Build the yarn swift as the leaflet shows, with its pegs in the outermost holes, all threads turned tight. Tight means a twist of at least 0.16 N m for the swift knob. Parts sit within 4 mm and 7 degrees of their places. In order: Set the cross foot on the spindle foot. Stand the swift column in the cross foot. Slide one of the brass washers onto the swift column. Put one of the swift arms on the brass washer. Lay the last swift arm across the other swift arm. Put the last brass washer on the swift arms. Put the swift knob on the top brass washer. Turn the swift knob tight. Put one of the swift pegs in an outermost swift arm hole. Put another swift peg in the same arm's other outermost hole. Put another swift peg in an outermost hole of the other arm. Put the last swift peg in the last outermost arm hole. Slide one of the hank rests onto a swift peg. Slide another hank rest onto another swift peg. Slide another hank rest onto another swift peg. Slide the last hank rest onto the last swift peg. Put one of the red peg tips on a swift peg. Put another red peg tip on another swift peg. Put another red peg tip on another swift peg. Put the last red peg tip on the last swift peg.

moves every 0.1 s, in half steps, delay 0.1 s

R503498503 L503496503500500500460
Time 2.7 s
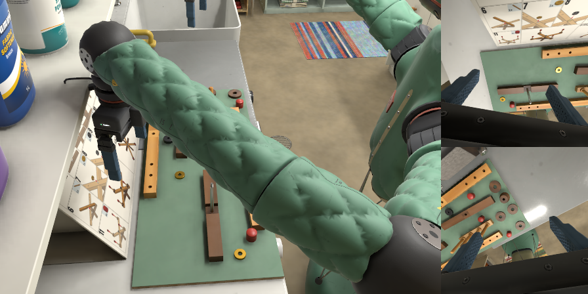C541 R484628539500600500524500597110e573593626 L456633395500600500524500597110e552601315

R505498507 L509498505500500500460
R507498517 L518502513500500500460
R512496537 L536510526500500500460
R518496558 L555520543500500500468
R524498579e535520539 L570528556500502500500e500504497
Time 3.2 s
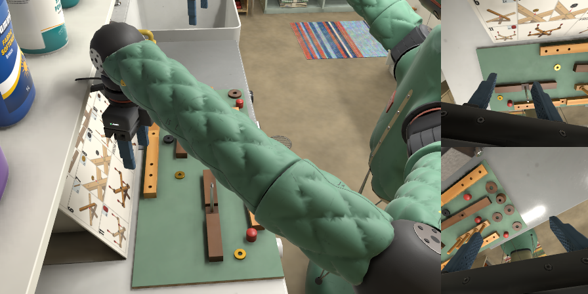C541 R485628544500600500525500597110e575594628 L461635398500600500524500597047e553602314

R527498593e544520544 L575534563500504500500e499500502
R529496603e548524545 L568532556500514500500e495500503
R531498604e548528545 L551528545500526500500
R529498603e550528543 L541524538500536500500
R529498600e546526538 L541526538501540498500
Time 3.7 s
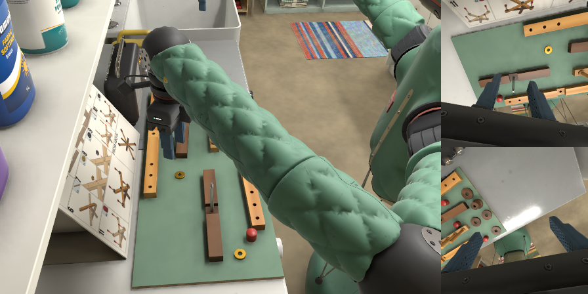C541 R491628569500600500524500597110e589600641 L477643412500600499537501593044e554603313

R528498596e545524534 L544528544501540498500
R527498593e542524531 L550530549500540500500
R524498579e533520523 L552532550500540500500
R518498564 L550532549500540500500
R513498543 L549532548500540500500
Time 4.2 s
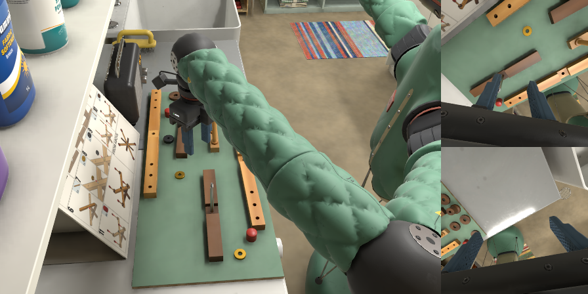C541 R497628592500600500524500597110e603605651 L488652424500600500568500573044e551603314

R509496526 L549532548501540498500
R507496514 L549532548501540498500
L549530548500540500500e472488529
R503498503 L549532548500538500500e471486530
L550532549500540500500e468490530
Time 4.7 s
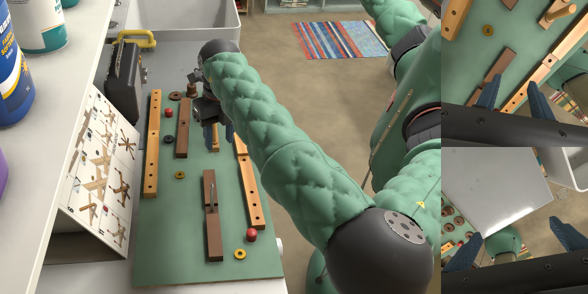C541 R498628597500600500524500597110e607607653 L500661437500600499590501544044e546603318

L546530545501540498500e467494532
R501498498 L541528538501538498500e469496529
L538532536500534500500
L536544534500526500500
L530552529500514500500
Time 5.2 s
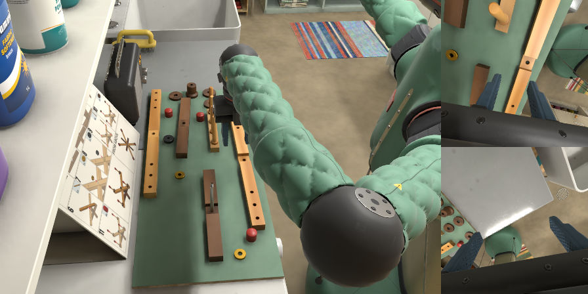C541 R498628597500600500524500597110e607607653 L511670448500600499599500512044e540601325

L524556521e469510526
L518546513e477508517
L512532508e482508511
L506514502e488506508
Le492504506
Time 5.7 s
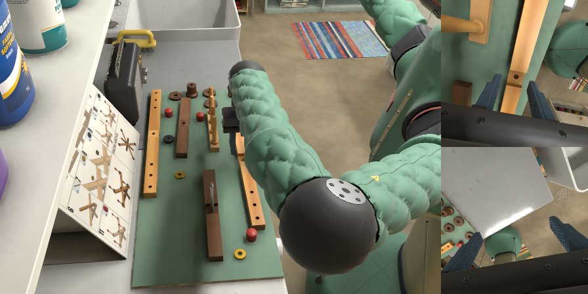C541 R498628597500600500524500597110e607607653 L515681452500600499600500509044e534602330

hold
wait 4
R504494498 L503496500
hold
hold
hold
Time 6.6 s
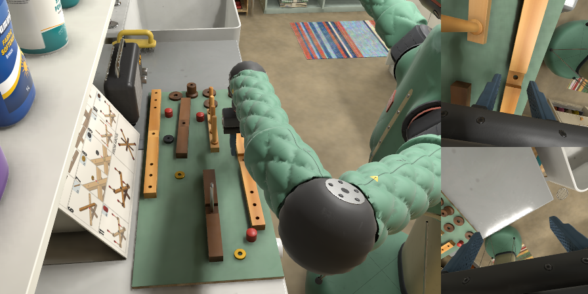C541 R499628597500600500524500597110e607607653 L515682452500600499600500509044e534602330

L501498498
hold
Re491496498 Le493500505
R504498498e491494498 Le490496505
R504498498e492492501 Le489492506
Re490492502 L503500500e489490506
Re490490502 Le488488508
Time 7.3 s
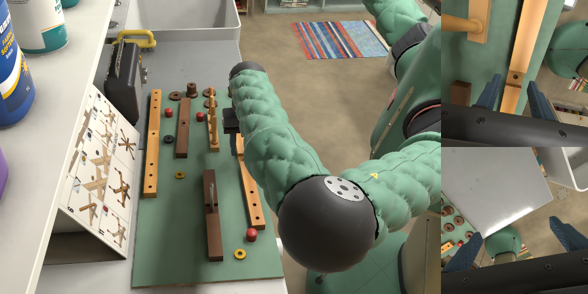C541 R499628597500600500525500597110e607606654 L515682452500600499600500509044e533601330

Re490488502 Le486488507
Re490484502 Le485484508
Re490482502 Le485482508
Re492482503 L501498498e485480508
R503500500e492482503 Le484480510
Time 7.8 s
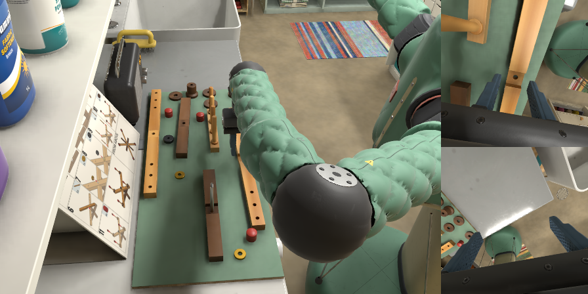C541 R499628597500600500525500597110e608602655 L515682452500600499600500509044e531597331

Re492480503 Le484478510
Re490478502 Le482478511
Re490480502 Le482480511
Re490480502 Le482480511
Re490480502 Le482480511
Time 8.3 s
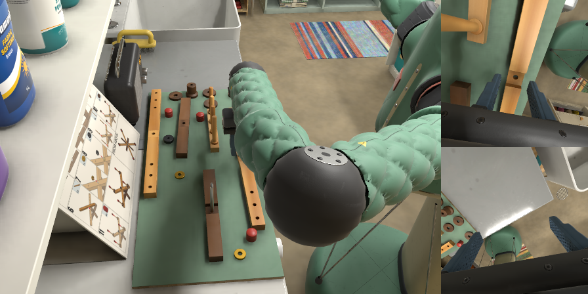C541 R499628597500600500524500597110e608596656 L515682452500600499600500509044e529591332

Re490478502 Le482480511
Re490478502 Le482478511
Re489478501 Le481478513
Re489478501 Le481480513
Re489478501 Le481480513
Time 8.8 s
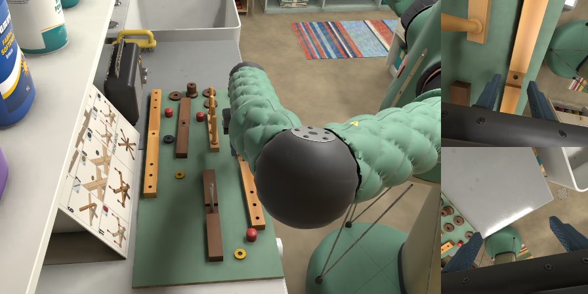C541 R499628597500600500524500597110e609590658 L515682452500600499600500509044e525585334

Re489478501 Le482480514
R501496498e489478501 Le484480512
Re487478499 Le484482512
Re487480499 Le484482512
Re487480499 Le484482512
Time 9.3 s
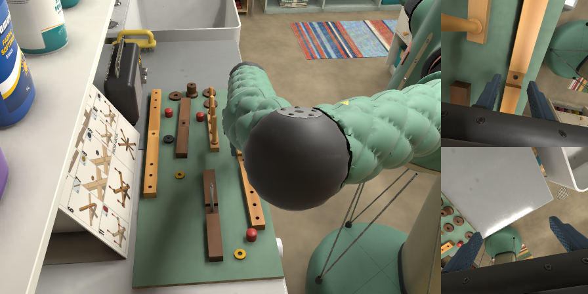C541 R499628597500600500525500597110e609584659 L515682452500600499600500509044e522579336

Re487480499 Le484484512
Re487480499 Le484484512
Re487480499 Le484484512
Re487478499 Le482484514
Re487476499 Le482482514
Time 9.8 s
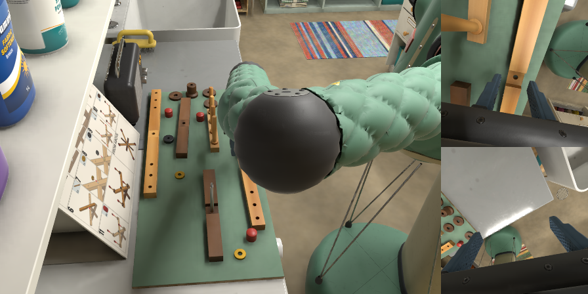C541 R499628597500600500525500597110e609578659 L515682452500600499600500509044e519574338

Re486476498 Le481478515
Re486476498 L503496500e483480517
Re486480498 Le485484514
Re486486498 Le488490511
R501494498e486490498 Le489492509
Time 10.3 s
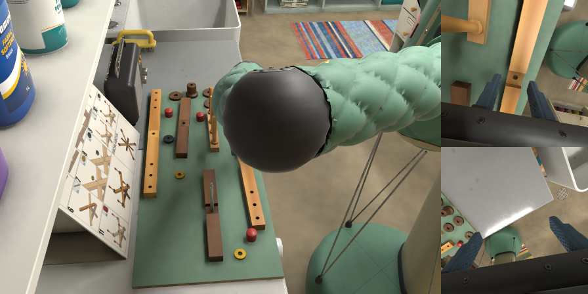C541 R499628597500600500524500597110e609571660 L515682452500600499600500509044e516569340

Re487490497
hold
Re487498497 L501496498e495500506
L501496498e493500508
Le493500508
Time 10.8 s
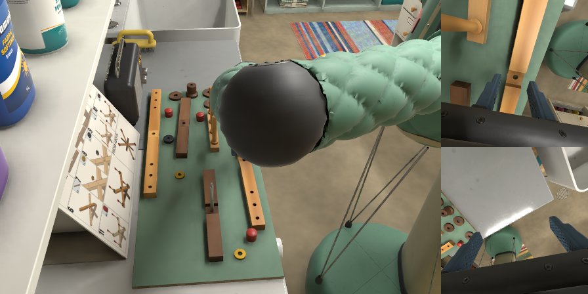C541 R499628597500600500524500597110e609569660 L515682452500600499600500509044e515567341

hold
hold
hold
L504506498503500500500e497518500
L505514497e498536493
L504526495e496552489
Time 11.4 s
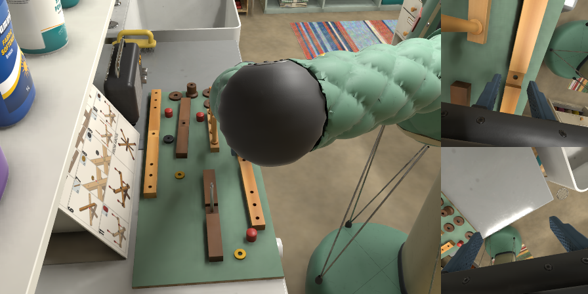C541 R499628597500600500524500597110e609569660 L515682452500600500600500509044e515568341

L503530497e495558490
L501526498e494550498
L501514498e497536497
L503504500e497522500
hold
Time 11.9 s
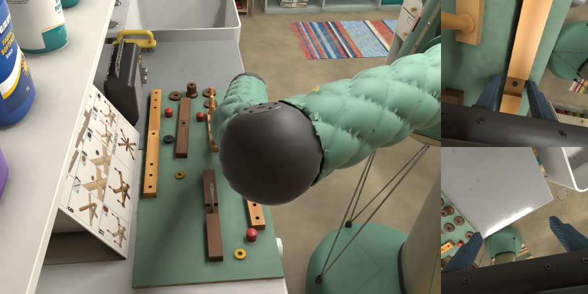C541 R499628597500600500524500597110e609568660 L516689452500600500600500509044e515580337

hold
L501498498
L501498498500500500460
L501498498500500500460
L501498498500500500460
L501498498500500500490
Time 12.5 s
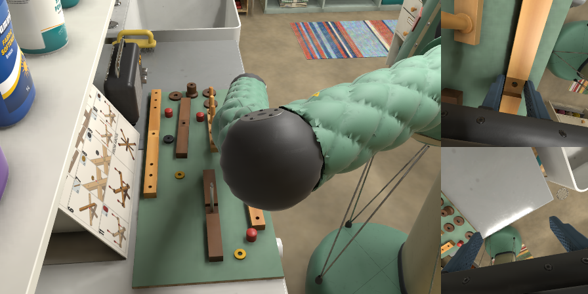C541 R499628597500600500524500597110e609568660 L516689452500600501600500509029e516581337

L501498498500500500490
L501498498500500500490
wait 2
L503484500
L503468500
L503440500
L504416498502496501500e516460485
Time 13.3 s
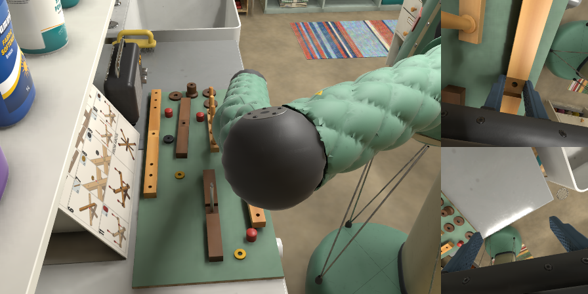C541 R499628597500600500524500597110e609568660 L516685452501600500600499509029e516580336

L511400494500486500500
L515398492500478500500
L514412491500474500500
L512434492500476500500e515474489
L511458494500480500500
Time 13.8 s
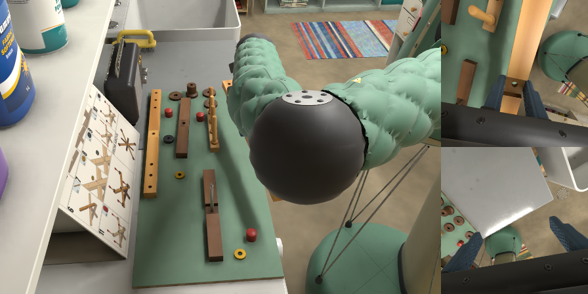C541 R499628597500600500524500597110e609569660 L518664450500600501597500522029e523570330

L510478495497488500500
R503498500 L507508495498494499500
L504536498500498500500
L503568500
L503588500e471540527
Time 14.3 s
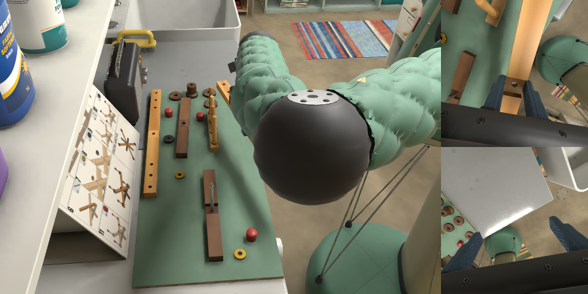C541 R499628597500600500524500597110e609569660 L519664450500600500595500533029e524570329

L503594500e471542527
L501582498e475538526
L501564498
L504546498
L504528498
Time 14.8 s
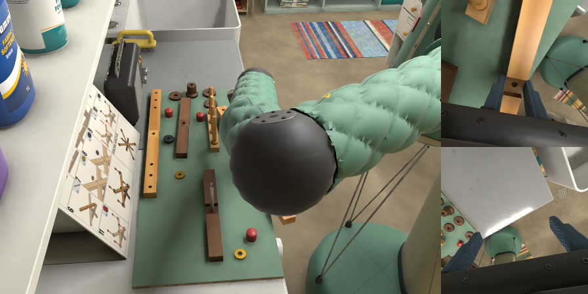C541 R499628597500600500524500597110e609569660 L519685450500600500595500533029e518579334

L501518498
hold
L501500498
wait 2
L503498500500500500512
hold
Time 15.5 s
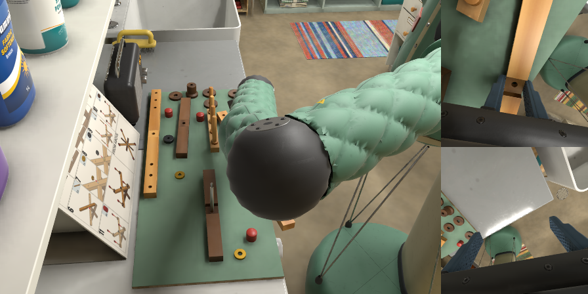C541 R499628597500600500524500597110e609569660 L519689449500600500595500532029e517582334

hold
hold
L501498498
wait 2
L501486498
L501470498
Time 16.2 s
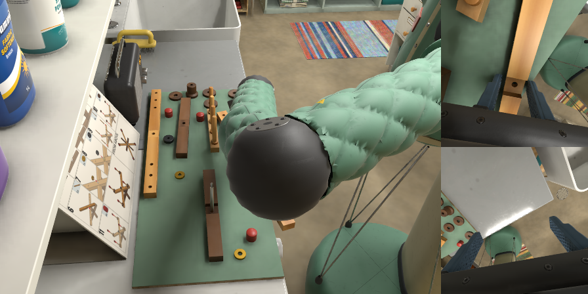C541 R499628597500600500524500597110e609569660 L520689450500600500595500532041e517582335

L503444500e505470497
L500422503e508460497
L487406515e503452505
L475402529500502500500e494452519
L455412548500506500500e477454541
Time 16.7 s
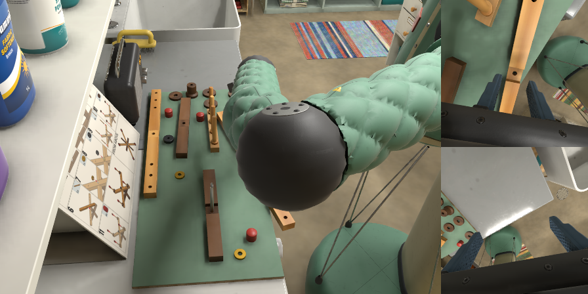C541 R499628597500600500524500597110e609569660 L519674451500600500595500533041e520574333

L442432563500510500496e463462563
L431454575500514500500e453470581
L427466580500518500500
L427478580500520500500
L425486580500520500500e451498593
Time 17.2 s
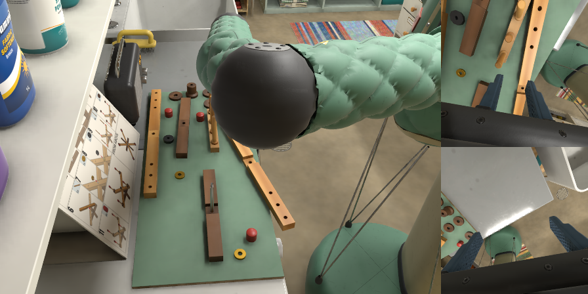C541 R499628597500600500524500597110e609569660 L505659465500600500597500525037e512564347

L426500579500520500500e452504594
L427510577502520501500e456512592
L428530576502518501500e456528592
L435548568502512501500e460538585
L450568552502508501500e465548576
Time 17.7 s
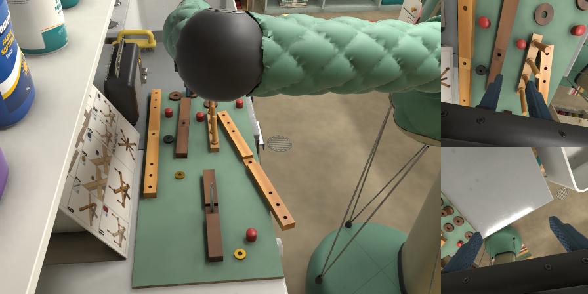C541 R499628597500600500524500597110e609569660 L485659486501600500600499506037e501565369

L464578535e473554559
L479578518e479554545
L492566506
L498544499
L501526498
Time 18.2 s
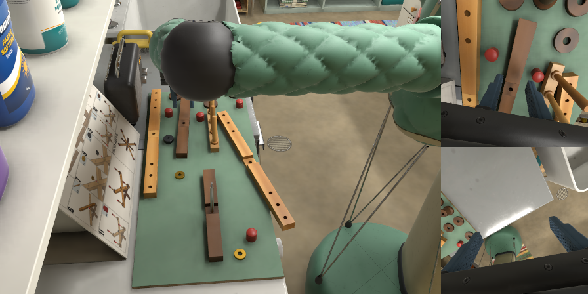C541 R499628597500600500524500597110e609569660 L474677497501600500600499501037e495575381

L501510498
hold
hold
hold
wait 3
L501498496
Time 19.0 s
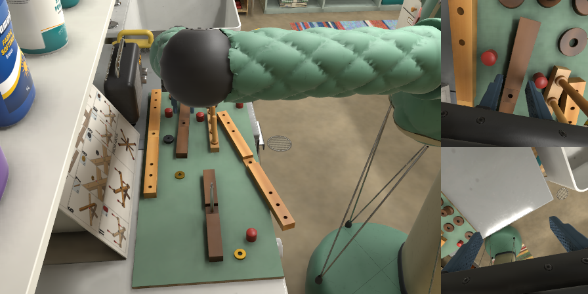C541 R499628597500600500524500597110e609569660 L474682497500600500600500502037e494577382

hold
hold
hold
L504504498
L504514498500502500500
L503526497
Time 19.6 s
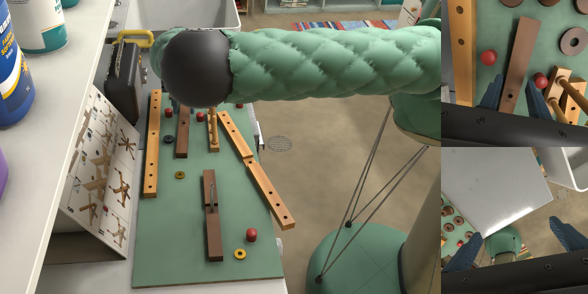C541 R499628597500600500524500597110e609569660 L474683497500600500600500502037e494577382

L501530498
L501524498e494518516
L501514498
hold
L503500497
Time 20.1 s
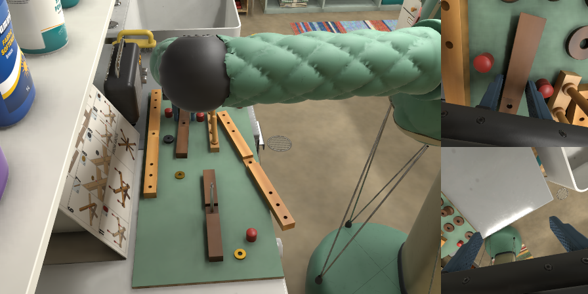C541 R499628597500600500524500597110e609568660 L474689497500600500600500501037e494580383

L503498497500500500462
hold
hold
hold
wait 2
L500484497
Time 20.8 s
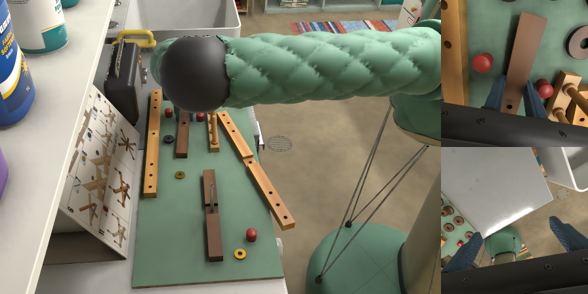C541 R499628597500600500524500597110e609568660 L474689497500600500600500501029e494581384

L500468497
L501446496
L504430490499498502500e505468494
L506424466499494502500e512466471
L508428436500490500500e522468442
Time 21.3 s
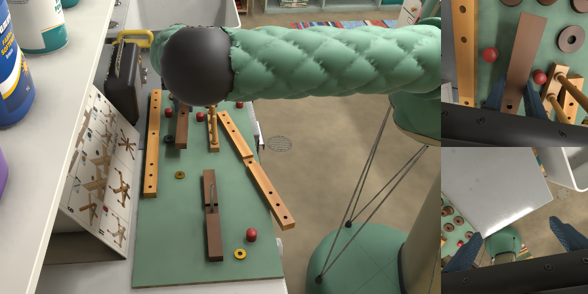C541 R499628597500600500524500597110e609569660 L474678496499600500600501502029e495576381

L510444413501478498500e529476424
L511458411500468500500
L512470420500462500500
L510476431498460499500
L507482437498460499500
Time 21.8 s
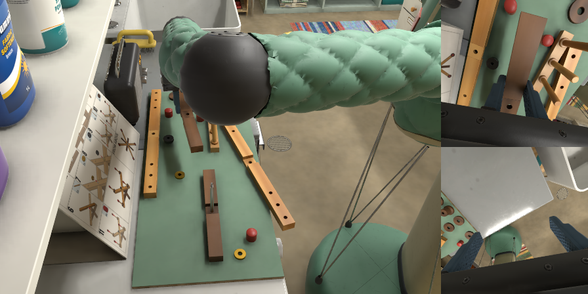C541 R499628597500600500525500597110e609569660 L477666476499600501596500526029e503568361

L506482439500458500500e524498454
L509484438500460500500e524498457
L509484438500460500500e525500456
L508486436500460500500e527502457
L508486436500460500500
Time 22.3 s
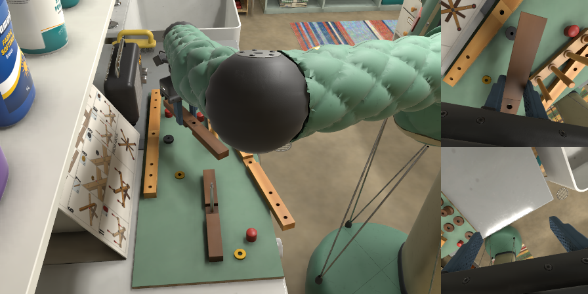C541 R499628597500600500524500597110e609569660 L478663460499600500580500560029e512567346

L507488437498460499500
L509486438498460499500
L510488440500460500500
L509486438500460500500
L509488438500460500500e533506460
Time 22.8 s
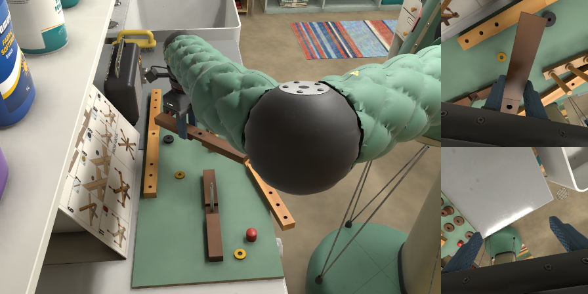C541 R499628597500600500524500597110e609569660 L480660444500600500553500585029e522568332

L507488440500460500500e533502462
L509486438500460500500
L509486438498460499500
L510486437498460499500
L510488434500460500500
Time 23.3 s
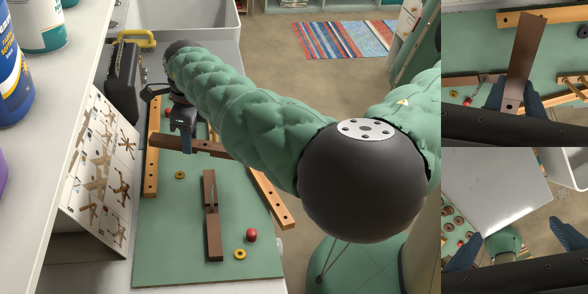C541 R499628597500600500524500597110e609569660 L482657428500600500520500598029e534571318

L512492423500464500500e552518453
L511498414500470500500e556520454
L509514426500480500500
L508530448
L505530473498498499500
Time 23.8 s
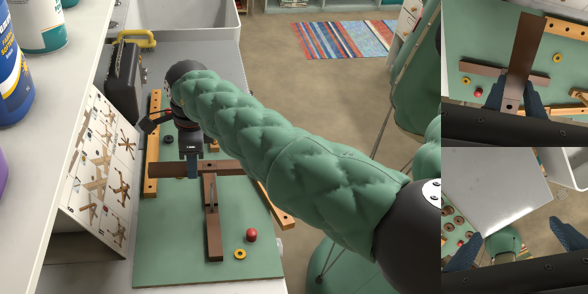C541 R499628597500600500525500597110e609569660 L485659409499600501494499600029e550577305

L504522490
L503510500e486506509
Le486504509
hold
hold
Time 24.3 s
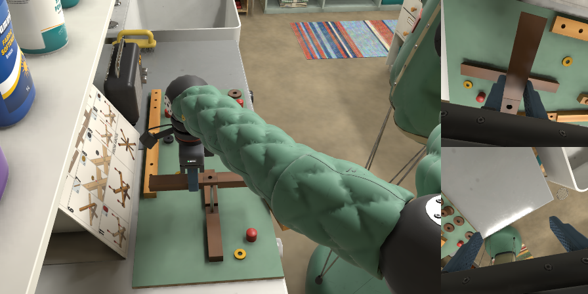C541 R499628597500600500524500597110e609569660 L485663407500600500493500600029e552580303

hold
L502496501
L502496504
L500494506
L502494504
hold
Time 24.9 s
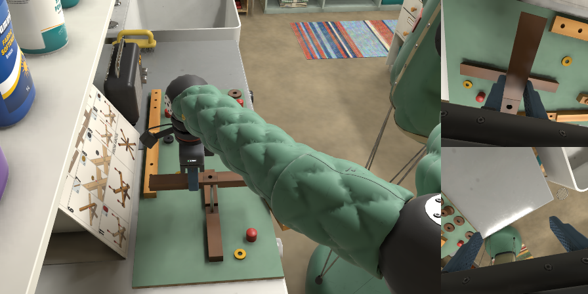C541 R499628597500600500524500597110e609569660 L485663407500600500494500600029e552580303

hold
L507502501502498501500
L510510501
L508516499
L506518500
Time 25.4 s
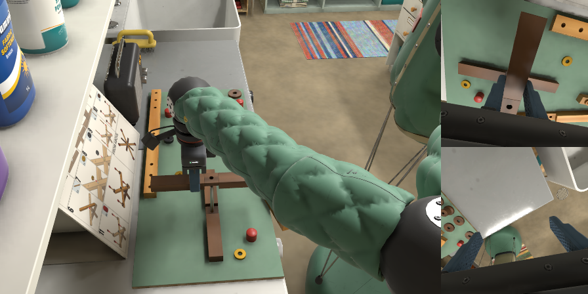C541 R499628597500600500524500597110e609569660 L486665408500600501493499600029e552581303

L503520500
L503522500
L503528500
L503536500
L502546501
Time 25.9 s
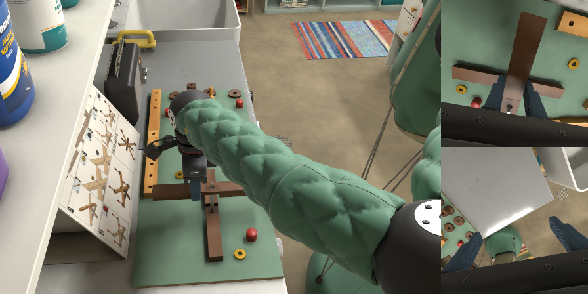C541 R499628597500600500524500597110e609569660 L486672407500600501493499600029e551582303

L502550501e477526514
L503542500
L503532500
L503522503
L503518503
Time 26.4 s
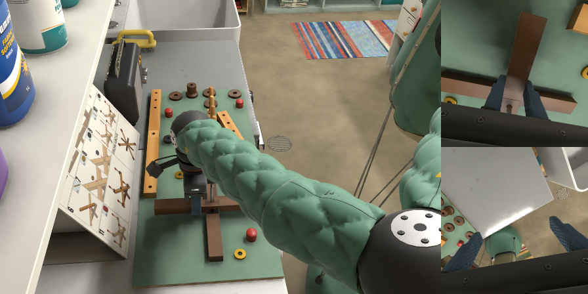C541 R499628597500600500524500597110e609569660 L486684407500600501493499600029e549587305

L503516500
L503516500
L503512500
L502508501
L503504500
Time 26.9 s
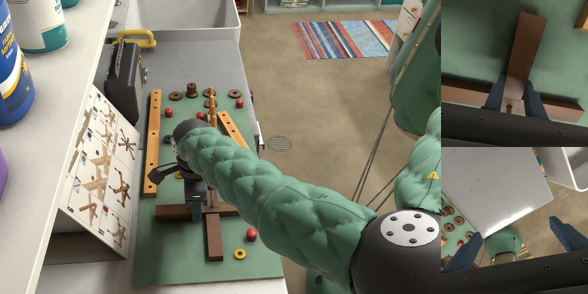C541 R499628597500600500524500597110e609569660 L486688407500600501493499600029e548588305

hold
hold
L502496501
L502496501499498502513
hold
L503498500500500500500
